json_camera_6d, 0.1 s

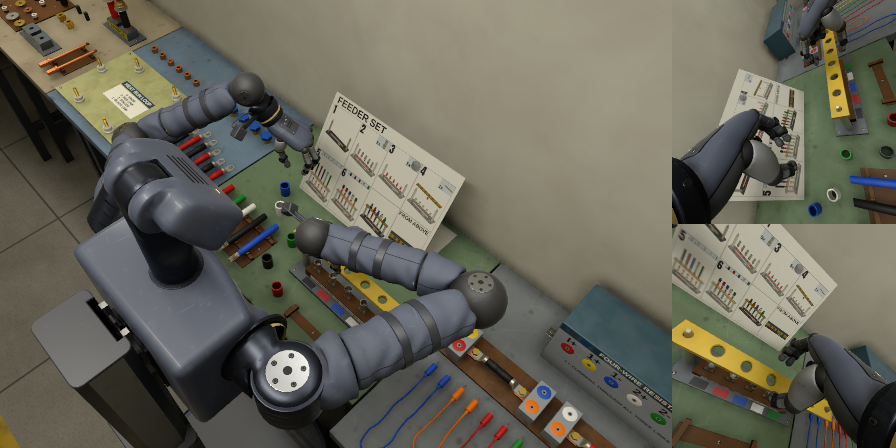R 29 81 1234, 0 62 79, 75 -52 40, 50, tips 15 14 124, 24 79 125, 7 79 125, -10 40 66, -21 39 59. L -94 -138 1329, -1 56 83, -95 -26 17, 30, tips 15 -25 124, 24 -69 125, 6 -69 125, -10 -40 66, -21 -39 60. Base. Camera 2027, 0 -60 -80
{"right": {"position": [0.029, 0.081, 1.234], "rotation": [-0.658, -0.593, 0.464, 0.753, -0.518, 0.405], "gripper": 0.050, "thumb": [0.015, 0.014, 0.124], "index": [0.024, 0.079, 0.125], "middle": [0.007, 0.079, 0.125], "ring": [-0.010, 0.040, 0.066], "little": [-0.021, 0.039, 0.059]}, "left": {"position": [-0.094, -0.138, 1.329], "rotation": [-0.310, 0.788, -0.532, -0.951, -0.260, 0.169], "gripper": 0.030, "thumb": [0.015, -0.025, 0.124], "index": [0.024, -0.069, 0.125], "middle": [0.006, -0.069, 0.125], "ring": [-0.010, -0.040, 0.066], "little": [-0.021, -0.039, 0.060]}, "base": [0.000, 0.000, 0.000]}

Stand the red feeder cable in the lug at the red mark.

{"right": {"position": [0.029, 0.071, 1.222], "rotation": [-0.658, -0.592, 0.465, 0.753, -0.518, 0.406], "gripper": 0.050, "thumb": [0.015, 0.014, 0.124], "index": [0.024, 0.080, 0.125], "middle": [0.007, 0.079, 0.125], "ring": [-0.010, 0.040, 0.066], "little": [-0.021, 0.039, 0.059]}, "left": {"position": [-0.139, -0.145, 1.364], "rotation": [-0.463, 0.676, -0.574, -0.885, -0.393, 0.251], "gripper": 0.030, "thumb": [0.014, -0.025, 0.124], "index": [0.024, -0.070, 0.125], "middle": [0.006, -0.070, 0.125], "ring": [-0.010, -0.040, 0.067], "little": [-0.020, -0.039, 0.059]}, "base": [0.000, 0.000, 0.000]}
